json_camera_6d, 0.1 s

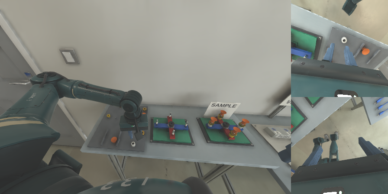R 380 151 204, 0 79 61, 91 26 -33, 110. L -46 181 456, 0 80 60, -100 4 -5, 30. Base. Camera 502, 0 -80 -61
{"right": {"position": [0.380, 0.151, 0.204], "rotation": [0.420, -0.550, 0.721, 0.907, 0.256, -0.334], "gripper": 0.110}, "left": {"position": [-0.046, 0.181, 0.456], "rotation": [0.068, 0.603, -0.795, -0.998, 0.045, -0.051], "gripper": 0.030}, "base": [0.000, 0.000, 0.000]}

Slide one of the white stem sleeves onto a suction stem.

{"right": {"position": [0.380, 0.152, 0.204], "rotation": [0.420, -0.550, 0.721, 0.907, 0.255, -0.334], "gripper": 0.110}, "left": {"position": [-0.061, 0.205, 0.466], "rotation": [0.189, 0.595, -0.781, -0.982, 0.111, -0.153], "gripper": 0.030}, "base": [0.000, 0.000, 0.000]}
